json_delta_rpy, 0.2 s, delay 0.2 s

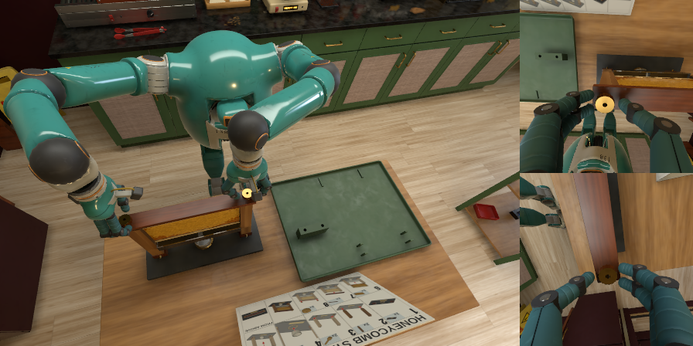R 504 -328 1172, 0 0 -100, 99 -11 0, 33, tips 0 -25 145, 12 25 146, -12 25 146. L 504 -34 1170, 1 0 -100, 0 -100 0, 34, tips 0 26 145, 12 -25 147, -12 -25 147. Base. Camera 789 -107 1742, -50 18 -85, 25 97 6

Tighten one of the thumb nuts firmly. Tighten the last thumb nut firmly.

{"right": {"position": {"x": 0.5, "y": -0.8, "z": -0.1}, "rotation": {"roll": 0.6, "pitch": -0.2, "yaw": 23.6}}, "left": {"position": {"x": 0.7, "y": 0.8, "z": 0.7}, "rotation": {"roll": -0.2, "pitch": 0.0, "yaw": 23.2}}}
